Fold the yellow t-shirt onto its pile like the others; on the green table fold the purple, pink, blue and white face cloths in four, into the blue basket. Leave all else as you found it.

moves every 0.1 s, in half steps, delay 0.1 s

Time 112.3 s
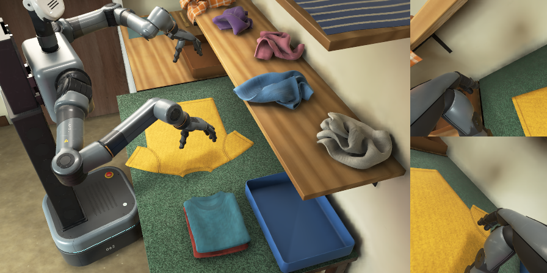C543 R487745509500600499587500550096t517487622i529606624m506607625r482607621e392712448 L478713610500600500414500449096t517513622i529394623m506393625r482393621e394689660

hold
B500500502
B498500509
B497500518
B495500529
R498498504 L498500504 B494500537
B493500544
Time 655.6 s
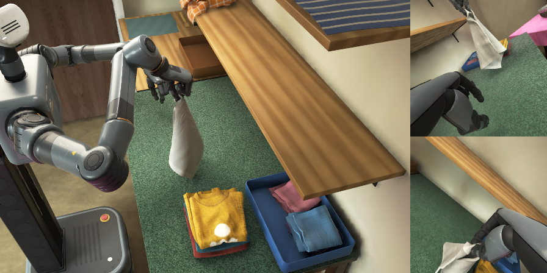C543 R477683495500600500596500528000t516537624i524552625m506545563r486543556e436667404 L450734563510597480427521565014t517474624i525433625m506456575r487460567e346714615

hold
hold
hold
hold
hold
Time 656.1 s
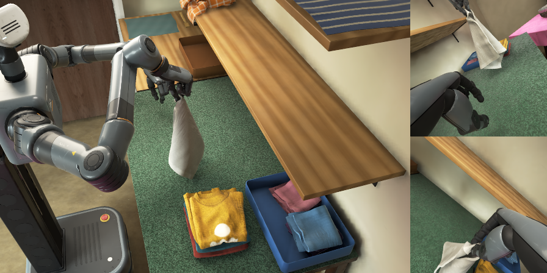C543 R477683495500600500596500528000t516537624i524552625m506545563r486543556e436667404 L450734563510597480427521565014t517474624i525433625m506456575r487460567e346714615

hold
hold
hold
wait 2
L500498496501502498500t500501500i500499500
L498498488503502497500
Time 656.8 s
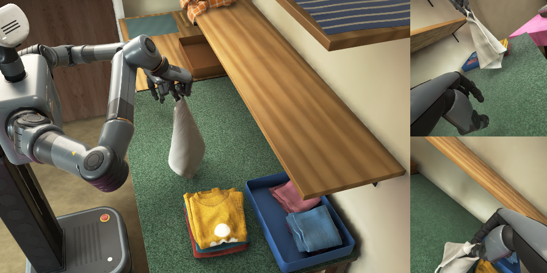C543 R477683495500600500596500528000t516537624i524552625m506545563r486543556e436667404 L450734563510597480427521565014t517474624i525433625m506456575r487460567e346714615

L499496482507502494500
L498496480507504492500
L495494474507506492500
L495494470508506490500
L497494464511508489500
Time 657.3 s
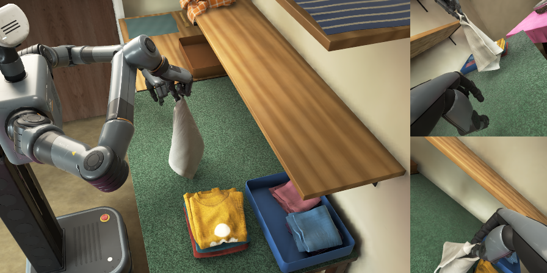C543 R477683495500600500596500528000t516537624i524552625m506545563r486543556e436667404 L449733558514598485430521569015t517475624i525432625m506456575r487460567e347714615

L497492460514510486500
L496490457514510486500
L496490457512508486500
L498492458512508486500
L498492458515510484500
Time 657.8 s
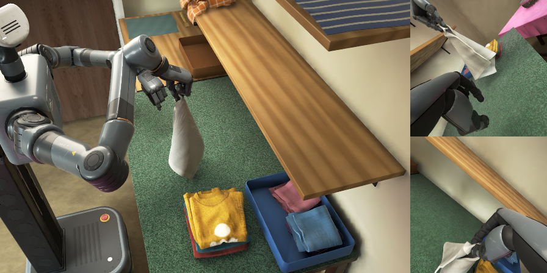C543 R477683495500600500596500528000t516537624i524552625m506545563r486543556e436667404 L449731548525597495439520577015t517475624i525432625m506456575r487460567e351715614

L497492460515510484500
L499494461514510486500
L500492459514510486500
L501492461514510486500
L502494462512510486500
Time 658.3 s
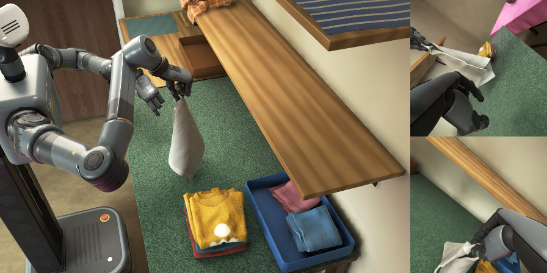C543 R477683495500600500596500528000t516537624i524552625m506545563r486543556e436667404 L449729537539592506449516585015t517475624i525432625m506456575r487460567e357716612

L502494462513510484500
L504492463515510484500
L506492464514508486500
L508494464510508485500
L507494466508510481500
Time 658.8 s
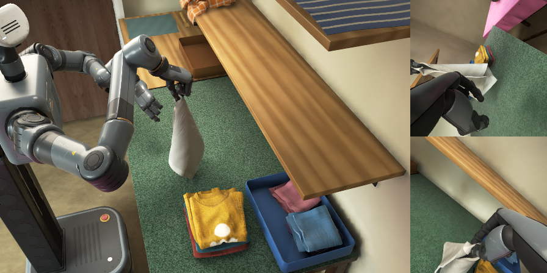C543 R477683495500600500596500528000t516537624i524552625m506545563r486543556e436667404 L451727527552584514459511591015t517475624i525432625m506456575r487460567e366718608

L505494467508510481500
L505494465508510481500
L507494466508510480500
L507494466509510482500
L507494468509510482500
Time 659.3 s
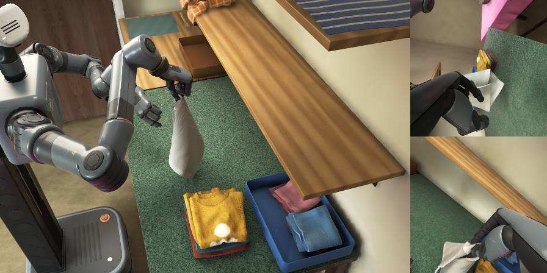C543 R477683495500600500596500528000t516537624i524552625m506545563r486543556e436667404 L453725517567573515469509595015t517475624i525432625m506456575r487460567e371721604

L507494468508510481500
L507494468508510481500
L508494469508508481500
L509496471508508481500
L507496473508510481500
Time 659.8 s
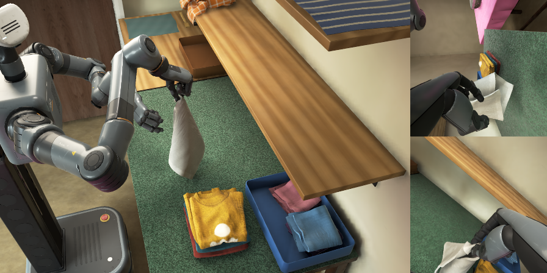C543 R477683495500600500596500528000t516537624i524552625m506545563r486543556e436667404 L456722509580559514479506598015t517475624i525432625m506456575r487460567e376724599

L506496474506508485500
L505496478505508487500
L505496483506506490500
L506498485504504491500
L505498489503504493500
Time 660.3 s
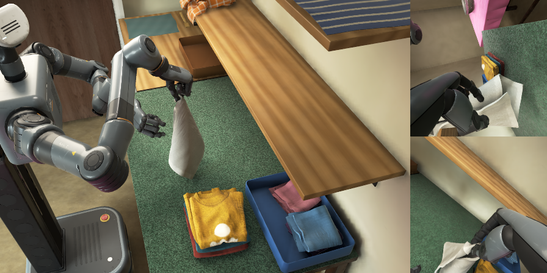C543 R477683495500600500596500528000t516537624i524552625m506545563r486543556e436667404 L458721502588546511487501599015t517475624i525432625m506456575r487460567e379725596

L503500493502504494500
L502498496502502496500
hold
hold
hold
L506500500
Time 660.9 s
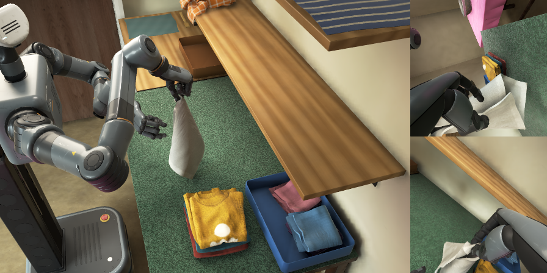C543 R477683495500600500596500528000t516537624i524552625m506545563r486543556e436667404 L459721500590542510489500599015t517475624i525432625m506456575r487460567e380725595

L515500500
L522500500
L525502502
L527502502
L527502502
